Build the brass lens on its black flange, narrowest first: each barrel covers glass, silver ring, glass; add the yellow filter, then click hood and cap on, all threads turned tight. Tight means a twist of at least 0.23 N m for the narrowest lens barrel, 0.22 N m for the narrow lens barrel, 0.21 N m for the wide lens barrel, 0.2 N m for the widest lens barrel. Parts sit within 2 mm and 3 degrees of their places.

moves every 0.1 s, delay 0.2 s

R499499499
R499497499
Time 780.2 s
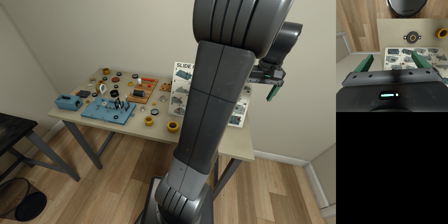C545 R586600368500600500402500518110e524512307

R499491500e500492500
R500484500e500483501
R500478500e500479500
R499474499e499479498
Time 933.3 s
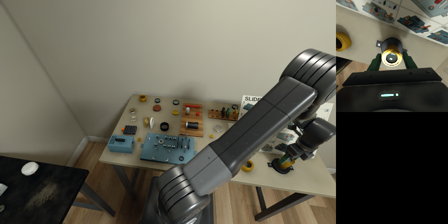C545 R645674339499600500594501535061e583548325

R499499500500448500500
R499499499500448499500
R499500499500448499500
R499499499500447500500
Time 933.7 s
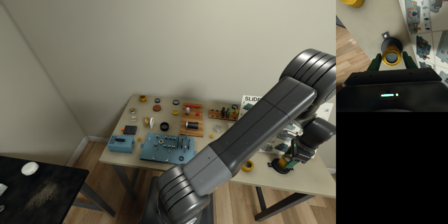C545 R645674339499600500539501592061e583548325

R499499500500447500500
R499499500500448500500
R499499499499448500500
R499499499500447500500
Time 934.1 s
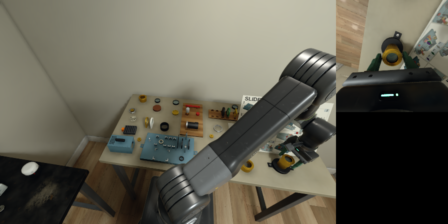C545 R645675338500600500460500592061e583548325

R498499500500447500500
R499499500500448499500
R499499500500448499500
R499499499500447500500
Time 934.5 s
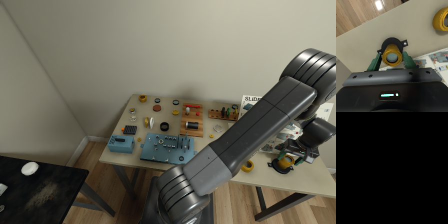C545 R645674339500600500406500534061e583548325

R499499499500447500500
R499500499500448500500
R499499500500447500500
R499499500500447499500
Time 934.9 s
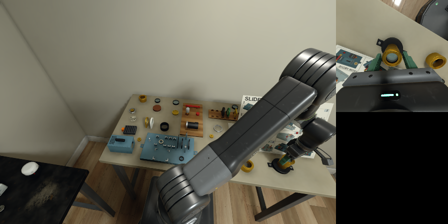C545 R645674339500600500411500455061e583548325

R499499499500448499500
R499499499500449500500
R499499500500454500500
R499499500500462500460
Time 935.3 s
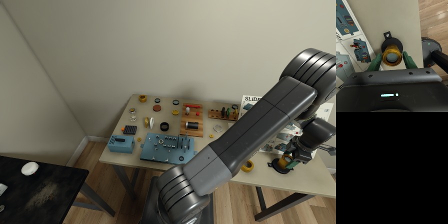C545 R645675339500600500471501404061e583548325

R499499499500478500460
R499499499500495500460
R499499499500515500500
R499499500500532500460
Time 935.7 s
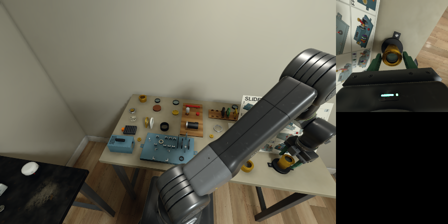C545 R645674339500600500525500403061e583548324

R499499499500543500490
R499499500500550500490
R499499500500552500490
R499499500500552500500
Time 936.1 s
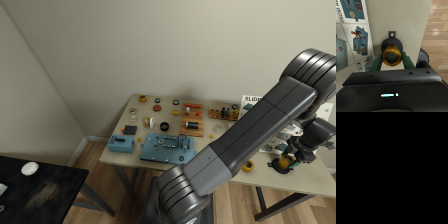C545 R645674339500600500484500401053e583548325

R499499500500553500500
R499499500500553500500
R499499500500553500500
R499499500500553500500
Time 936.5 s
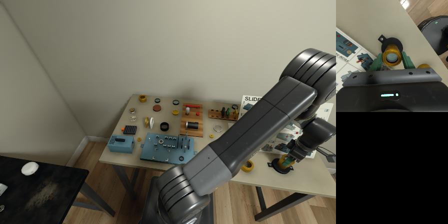C545 R645675339500600500417500444053e583548325

R499499500500553500500
R499499500500553500500
R499499500500552500500
R499499500500552500500
